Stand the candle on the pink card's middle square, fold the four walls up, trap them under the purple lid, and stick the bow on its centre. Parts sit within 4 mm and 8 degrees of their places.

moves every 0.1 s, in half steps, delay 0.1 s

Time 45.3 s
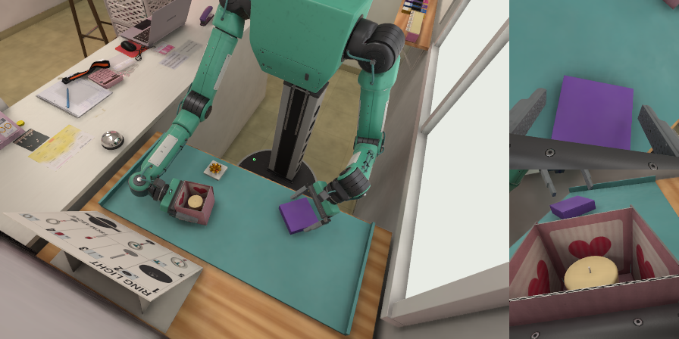C555 R464714361593528478477500403101e454685455 L549708352440579489467488594110e626702430

L500500503
hold
L500498503
L495504506
L491512511499498498500
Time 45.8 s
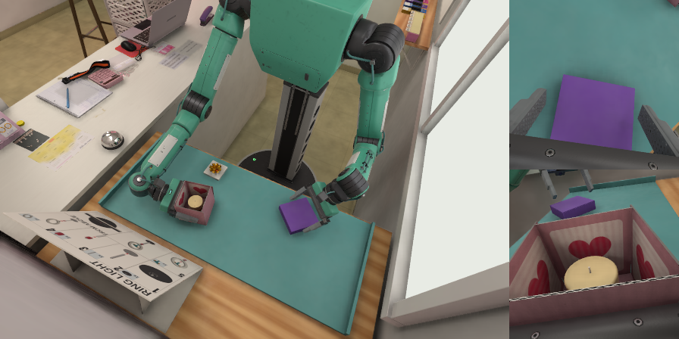C555 R464714361593528478477500403101e454685455 L548709352440579489467489594110e626703431

L492520510
L496522508
L497518507
L499514508497500500500
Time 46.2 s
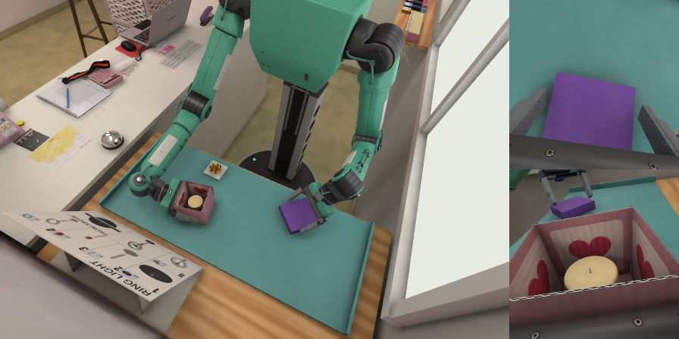C555 R464714361593528478477500403101e454685455 L547713353441580488467489594110e626703434

L499514506490500497500
L499516506487500495500
L500516503488500496500
L501518502490500497500
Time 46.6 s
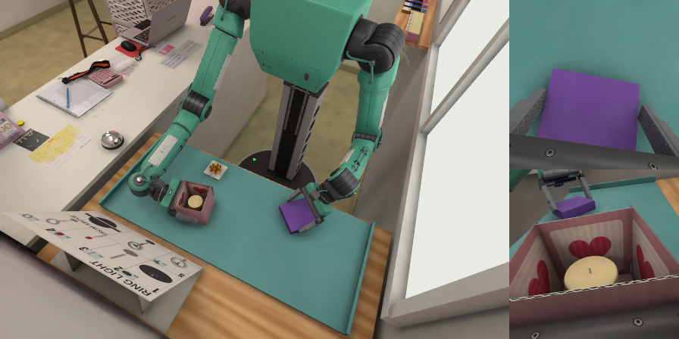C555 R464714361593528478477500403101e454685455 L546716354443580483466496594110e626703438

L501512502493500497500
hold
hold
L501498502500500500497
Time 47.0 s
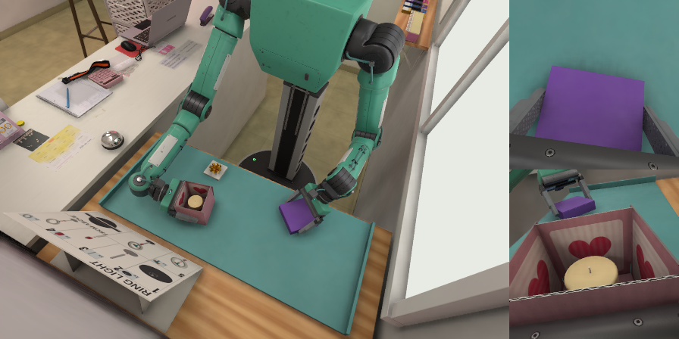C555 R464714361593528478477500403101e454685455 L546719354444580479466501594110e627703440

hold
L500498503500500500497
hold
L501494502
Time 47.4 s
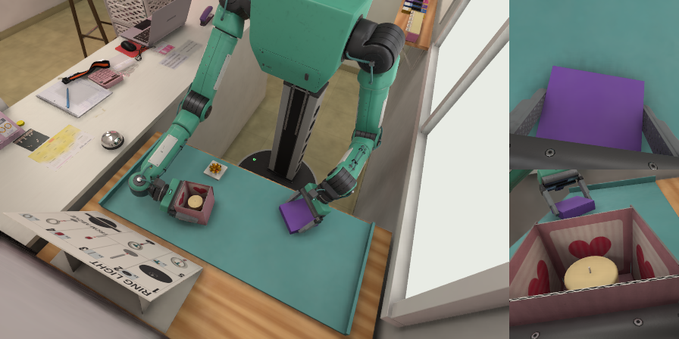C555 R464714361593528478477500403101e454685455 L546719354444580479466501594106e627703440

L500478500
L497456500
L481430501500504500500e486502456
L461418503500508500500e474502435
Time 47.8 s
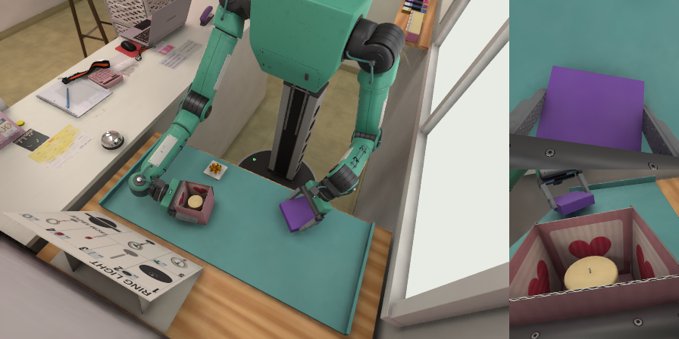C555 R464714361593528478477500403101e454685455 L546712354444580480466500594106e626703438

L432434504500516500500
L407456507501522502500
L394468506501524502500
L393472507500524500500
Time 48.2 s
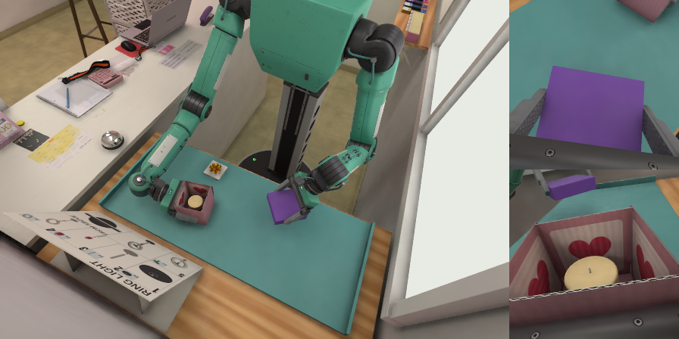C555 R464714361593528478477500403101e454685455 L530700355441580487479500598106e617704424

L394474506500524500500
L394474506500524500500
L394474506500524500500
L394472506500524503500e419478444
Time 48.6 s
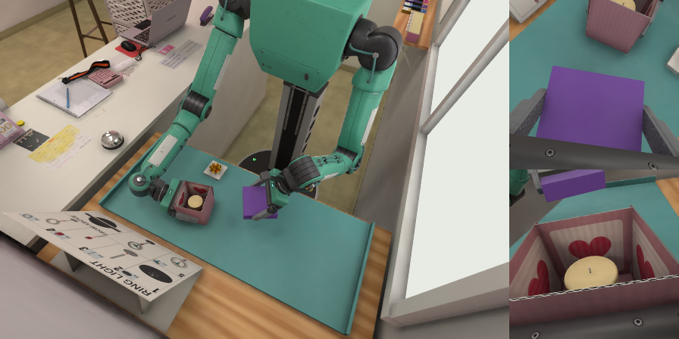C555 R464714361593528478477500403101e454685456 L507695355441580498496500600106e600702411

L395472507500524503500e420474446
L397474506500522500500e418468453
L400480507500520500500
L406488509500518503500
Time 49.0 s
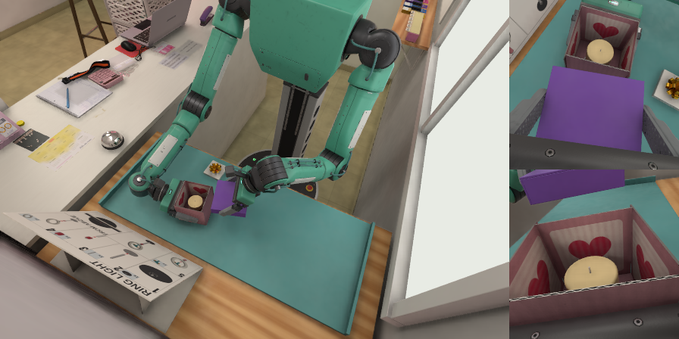C555 R464714361593528478477500403101e454685456 L484690356441580508514500599106e582697400

L428502509500510503500
L451512510500504500500
L477512506
hold
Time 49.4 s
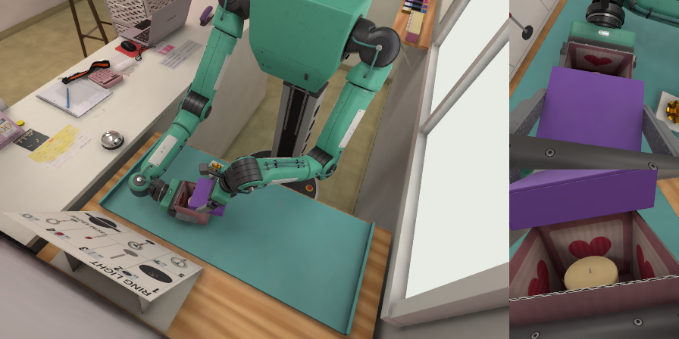C555 R464714361593528478477500403101e454685456 L469691358442580513521500598106e570692397

L503498500
hold
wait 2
L486498505
L471498508
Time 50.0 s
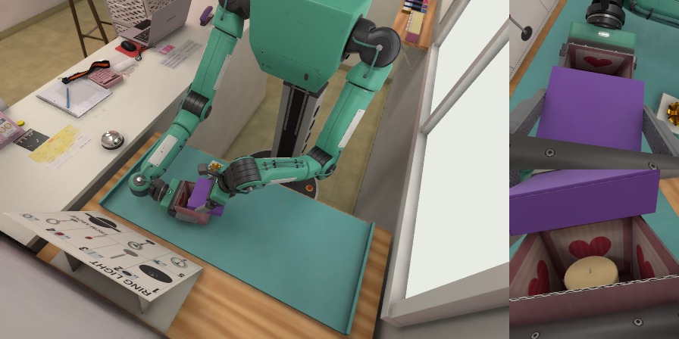C555 R464714361593528478477500403101e454685456 L469691358442580512520500598106e570692397

L459498512
L456500514
L456500514
L461500510
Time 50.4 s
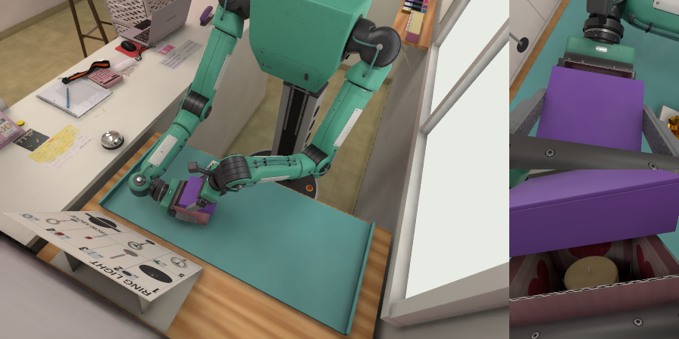C555 R464714361593528478477500403101e454685456 L461691360442580513520500598106e564690398

L476504507
L492508503
L501512502
L503516500
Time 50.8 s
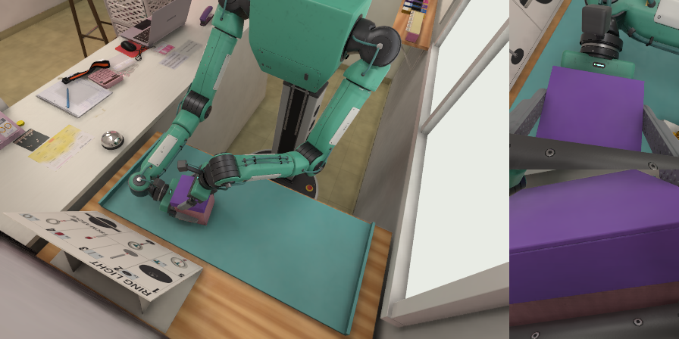C555 R464714361593528478477500403101e454685456 L455693361442580512520500598106e560689399

L501518502
L501516502e508504497
L503510500
L503502500
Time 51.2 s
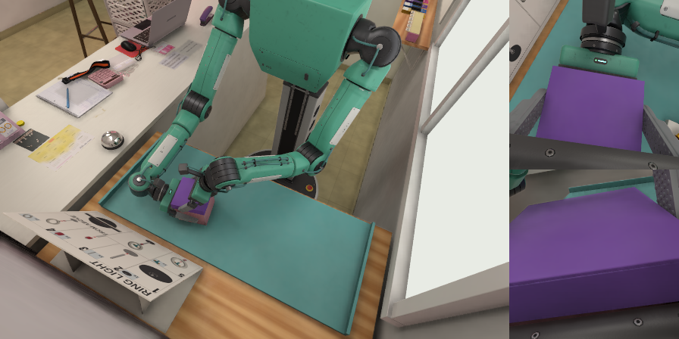C555 R464714361593528478477500403101e454685456 L455697361442580512520500598106e561690399

hold
hold
R501498502498500501509
hold
hold
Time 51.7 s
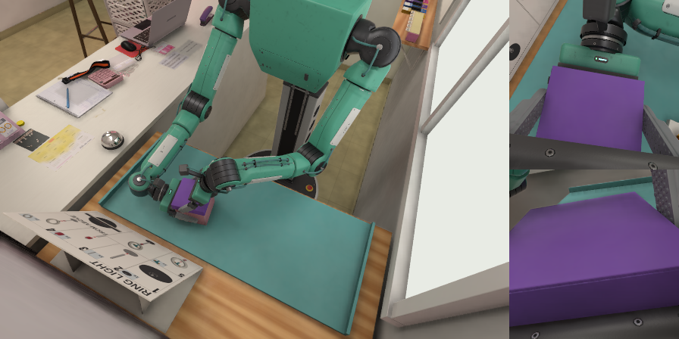C555 R464714361593528477477500403110e454685456 L456697361442580512520500598106e562690399

hold
R493498505501500502500
R474496508e490488492
R453492513501500504500
R441490517502500506500
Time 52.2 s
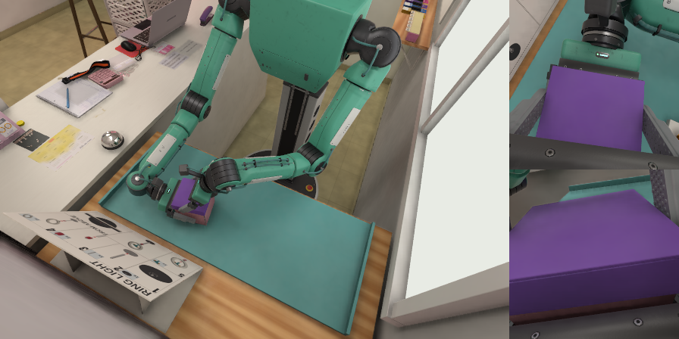C555 R461714361593529477476500403110e453685456 L456697361442580512520500598106e562690399

R432488518501502509500
R432484518502502513500
R441478517506500523500
R455470512507500531500
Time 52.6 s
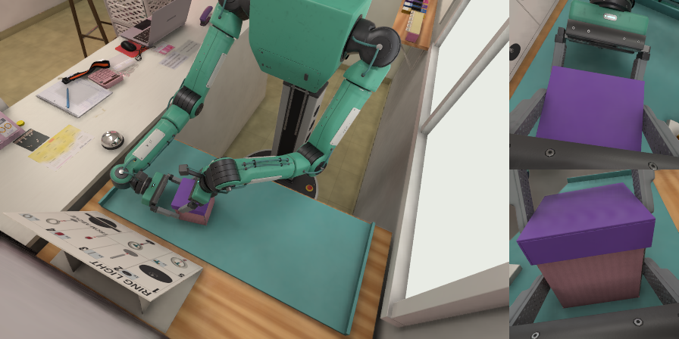C555 R447711365591535477476500403110e445681457 L456697361442580512520500598106e562690399

R471462508508500536500 L504500502
R483460507508500536500 L504506502
R491464504507500531500e468482510 L503512500
R497472502504500524500e473482507 L503514500
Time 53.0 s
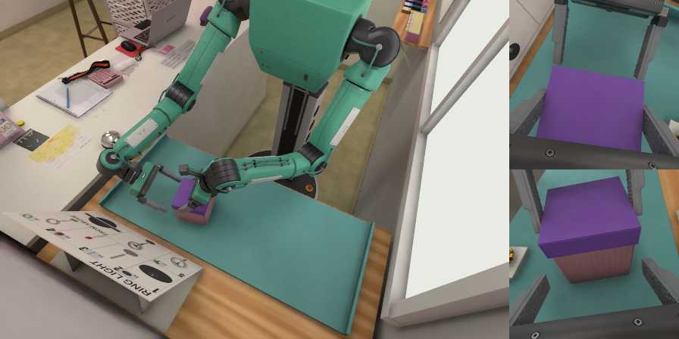C555 R440704367580557480476500403110e438679461 L456698361442580512520500598106e562690399

R498482501503500515500 L503510500
L503504500
R501496502501500502500
hold
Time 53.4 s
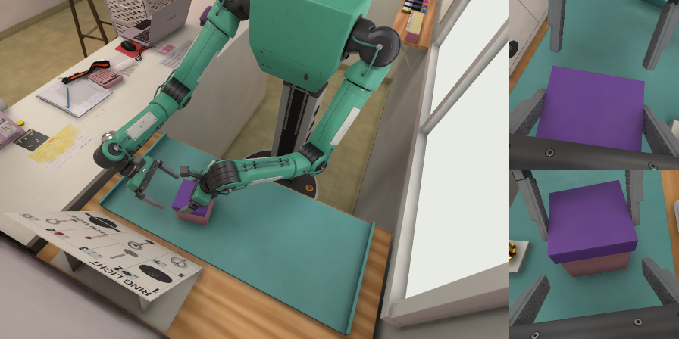C555 R439701367572567482476500403110e434676462 L456700361442580512520500598106e562691400

hold
L503498500500500500500
L503498500500500500496
R503498500 L503498500500500500508
hold
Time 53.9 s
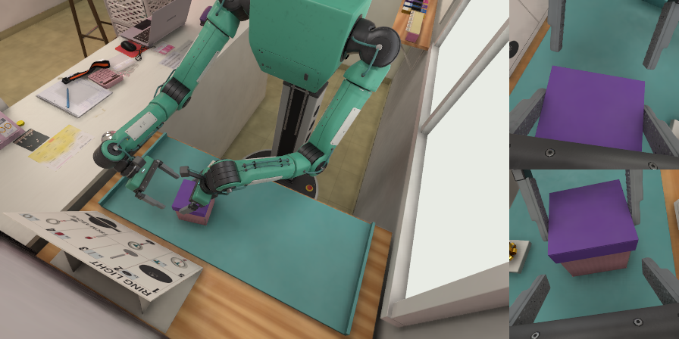C555 R439701367572567482476500403110e434676462 L456700361441580512520501598107e562691400

R503490500 L503498500500500500510
R503472500
R507456507500504503494e484492509 L507488500
R520452522502516503500 L518468497
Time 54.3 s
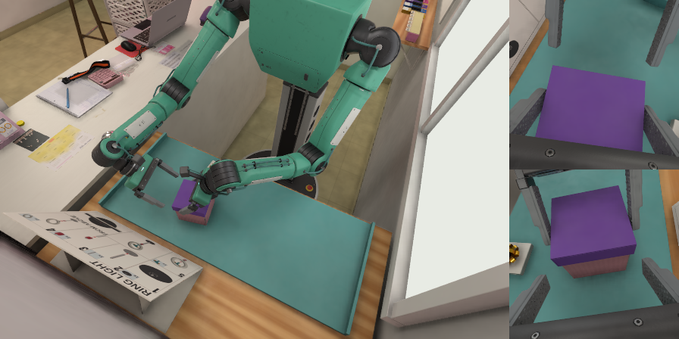C555 R439697367572567482476500403108e434676462 L456700361442580512520500598110e562691400

R532460536504528502493 L531450495
R539478541502534503500 L544442493
R543494543503536505494 L561446489
R541500542505538504500 L577464485
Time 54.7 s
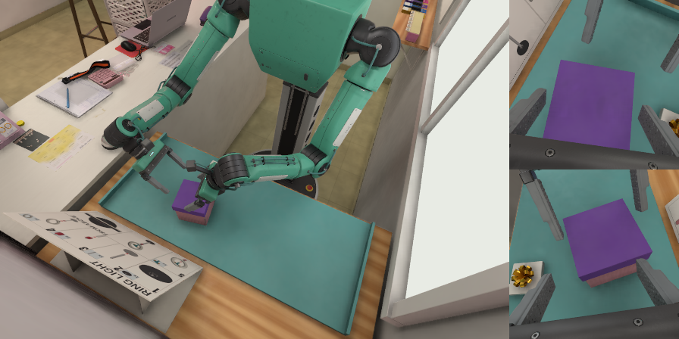C555 R446691374565570469456501410091e433681473 L463689360441580512520501598110e564691398

R540500540505536504493e528538561 L587480481
R539500541505536504500 L592486482503500500500
R539500541503536505494 L592488482e561510489
R537500542503536505500 L591488483500500500500
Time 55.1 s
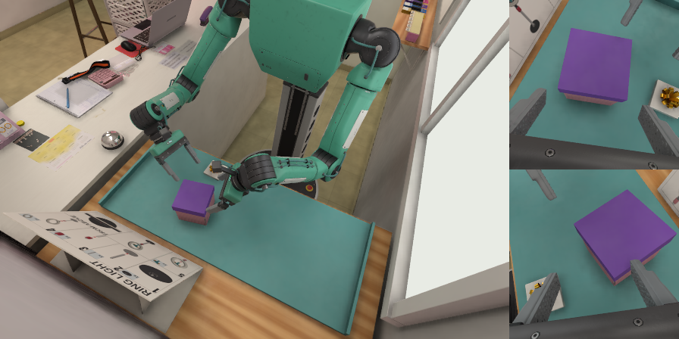C555 R454691383552573456434502425078e438689488 L481685356441580512520500598110e574693396

R537498542505536504493 L582488484
R537500545505536504500 L562492488
R537500545505536504493e543526543 L539494492
R537500545505536504500 L518496497
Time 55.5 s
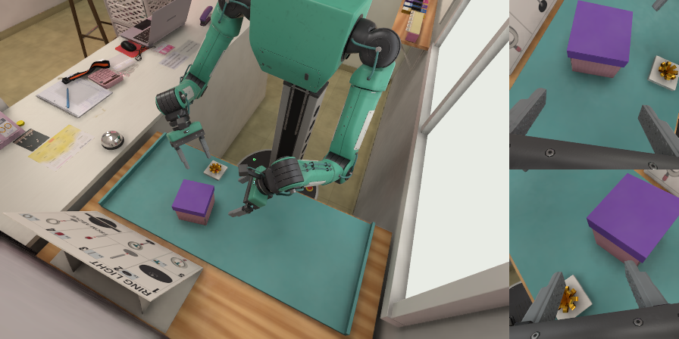C555 R462691392536576447417502445064e444695500 L496683353441580512520500598110e586695395

R537504545505536504493
R538514547503536505500
R533528540503532505500
R524548527504520502500
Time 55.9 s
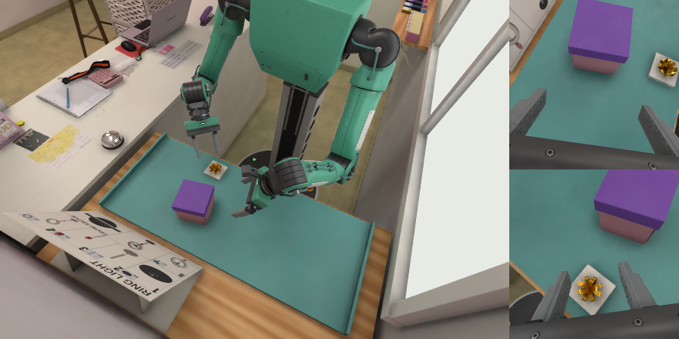C555 R470694402519579442405500469057e455699510 L497683352441580512520500598110e587695395

R511560512503508500500e535508539
R503558505
R501544502
R501520502498500501500
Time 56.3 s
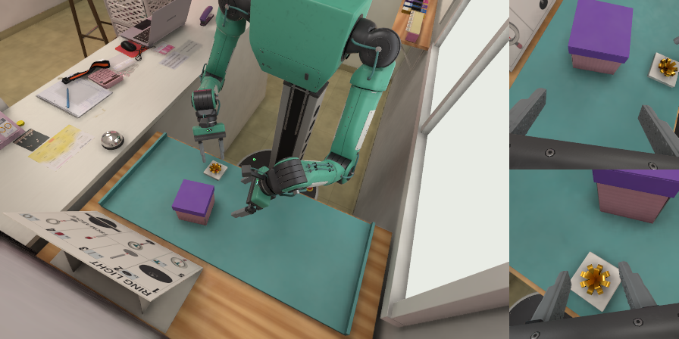C555 R472706404515580442403500475057e463701519 L497683352441580512520500598110e587695395

R501504502
hold
hold
R506520498502500499497
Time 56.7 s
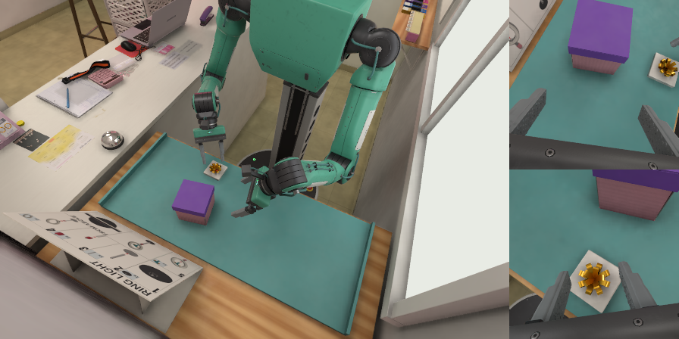C555 R472707404515580441403499475057e463701521 L497683352441580512520500598110e587695395

R511542495502500499496
R511548495
R506540498
R502522503
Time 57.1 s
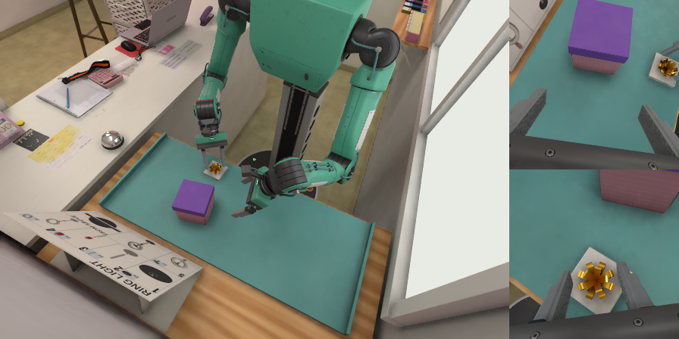C555 R474716403515580442403500475053e465702522 L497683352441580512520500598110e587695395

R501506502
hold
R501498502501500502497
hold
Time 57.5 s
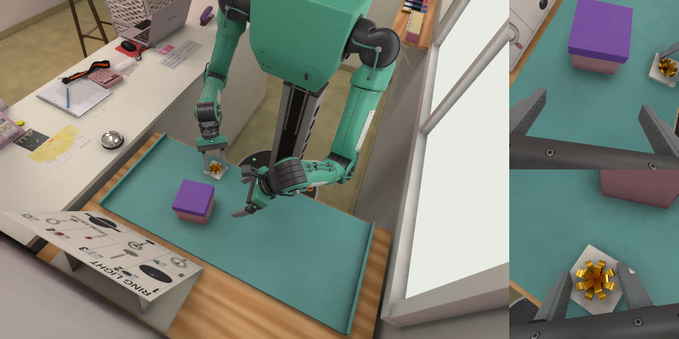C555 R474718403515580442403500475053e466702523 L497683352441580512520500598110e587695395

R501498502
R501498502500500500497
hold
R501498502500500500497
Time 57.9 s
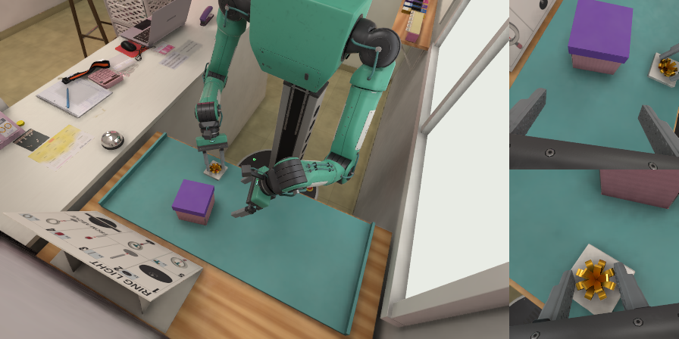C555 R474717403515580442403500475047e466702523 L497683352441580512520500598110e587695395

hold
hold
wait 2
R501500502500500500497
R501500502500500500496
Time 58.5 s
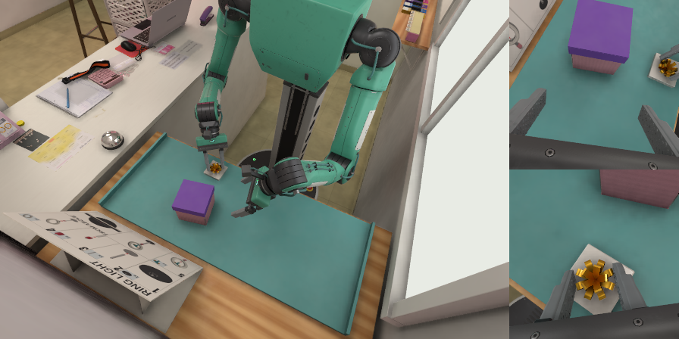C555 R474717403515580442403500475043e465702523 L497683352441580512520500598110e587695395

hold
hold
hold
hold
hold
R501498502
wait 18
R501480502
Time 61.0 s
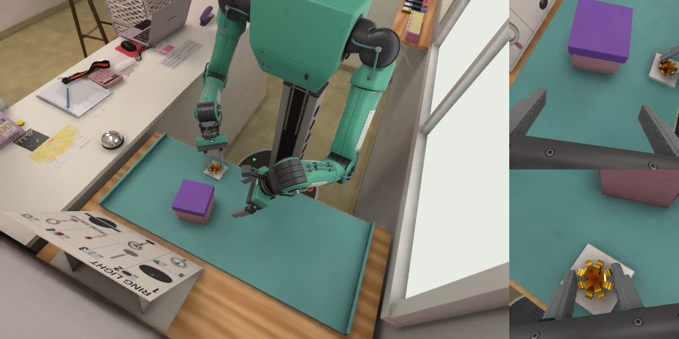C555 R474718403515580443403500475040e465702523 L497683352441580512520500598110e587695395

R500456500
R498428494497502500500e495504465
R495412486499506498500
R488414462500514500500
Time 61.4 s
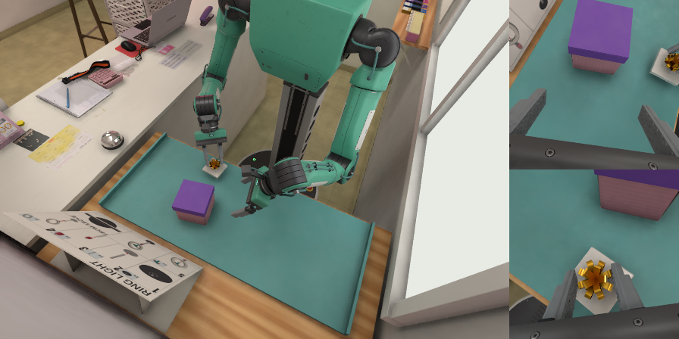C555 R473707402514580442403500476040e464702519 L497683352441580512520500598110e587695395

R476428438501520502500
R472442422500524500500e481494389
R471452413500526500500e448476397
R468464410500520500500e420456407
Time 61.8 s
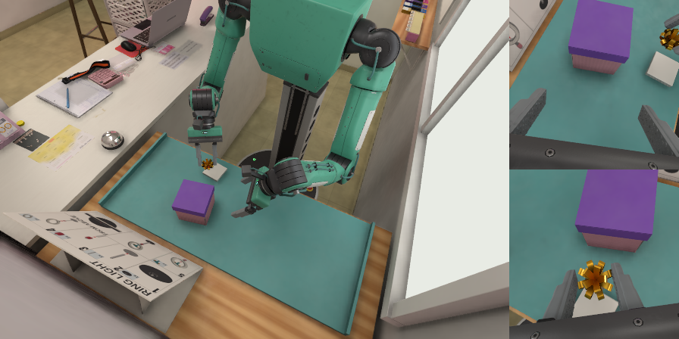C555 R468693388505580441400500491040e462702499 L497683352441580512520500598110e587695394

R467476411498514501500e429454416
R468488410498508501500
R472498412e473468431
R481508435e467468457
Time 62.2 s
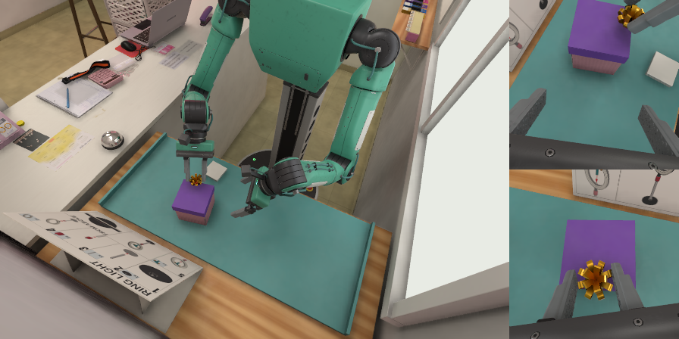C555 R461689368499580440400500501040e449694480 L497683352441580512520500598110e587695395

R488516462e476480480
R494512485
R499504498
hold
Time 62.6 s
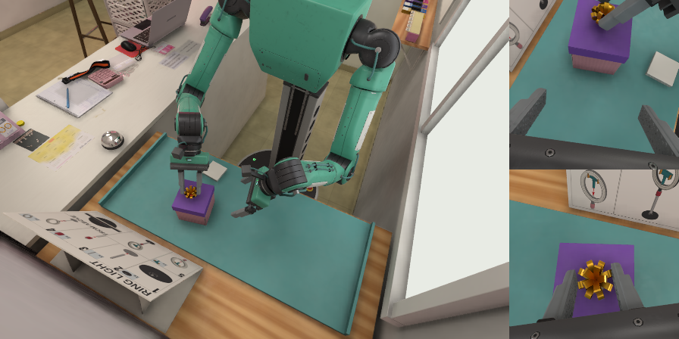C555 R458691360499580440400500501040e445689474 L497683352441580512520500598110e587695395

hold
R507510503
R512518504
R511520502
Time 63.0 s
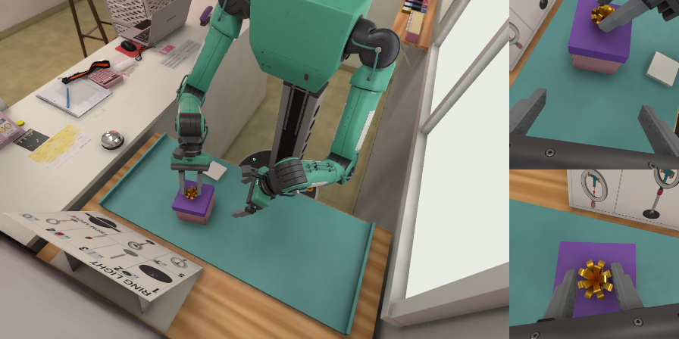C555 R459693361499580440400500501040e445690474 L497683352441580512520500598110e587695395

R504514502
R501508502
R501506502500500500515
hold
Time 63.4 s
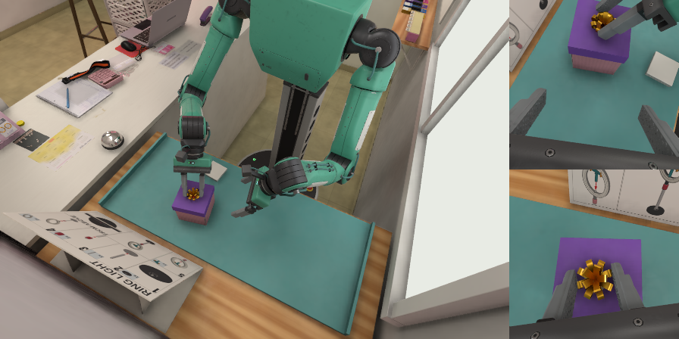C555 R460695361499580440400499501040e446691475 L498683352441580512520500598110e587695395

hold
hold
R501492502
R500474507
R500452514
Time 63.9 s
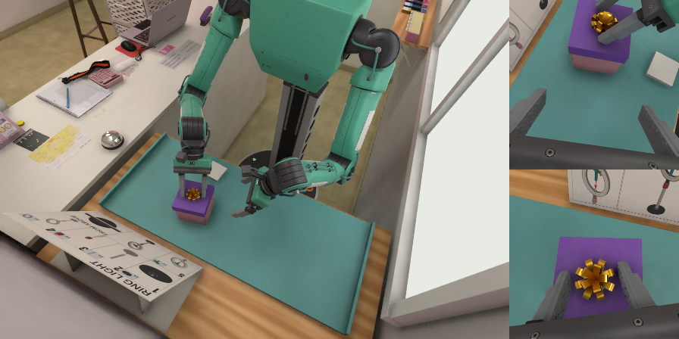C555 R460696361499580440400500501055e446691475 L497683352441580512520500598110e587695395

R500426527
R501412536e466474487
R502420538e453466489
R501438533e463472492
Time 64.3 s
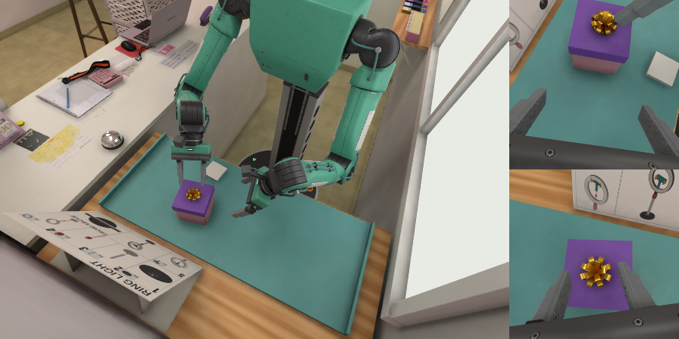C555 R460682365499580440400499501055e442687474 L497683352441580512520500598110e587695395

R502466520e484486494
hold
R501498502
hold
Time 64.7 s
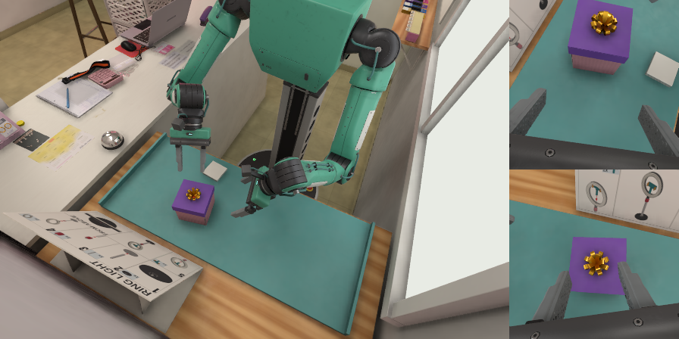C555 R460673370499580440400499501055e437684473 L497683352441580512520500598110e587695395

hold
hold
hold
hold
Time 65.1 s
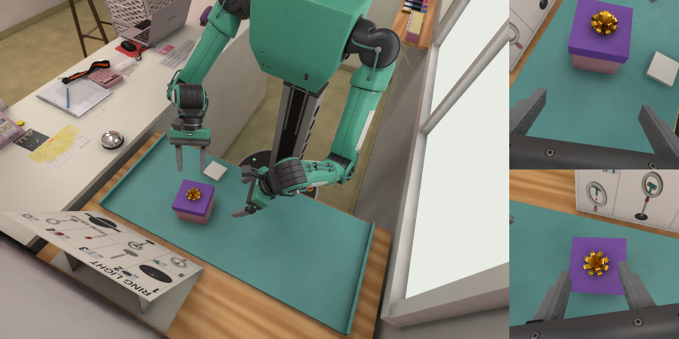C555 R460674370499580440400500501055e437684473 L497683352441580512520500598110e587695395

hold
hold
hold
hold
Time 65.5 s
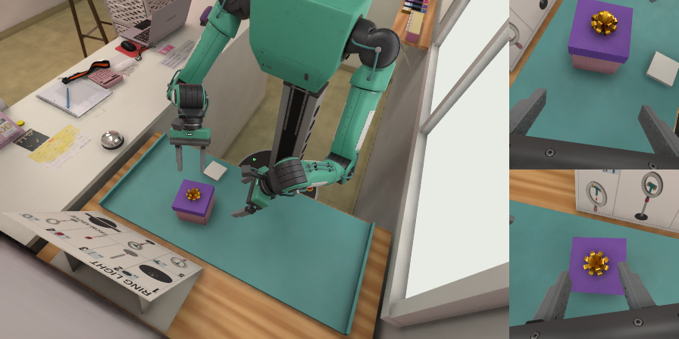C555 R460674370499580440400500501055e437684473 L497683352441580512520500598110e587695395

done
